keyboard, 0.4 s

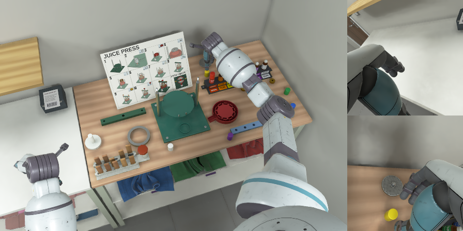R 171 1302 1160, -5 99 -13, 31 14 94, 45, tips 21 25 153, 33 91 154, 9 91 154. L -511 1115 448, 0 100 0, 91 0 -41, 119, tips 21 14 152, 30 -130 154, 6 -130 154. Base. Camera 1406, -1 84 54, 100 1 0

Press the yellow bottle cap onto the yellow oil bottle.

R> a1 f27 w1 k1
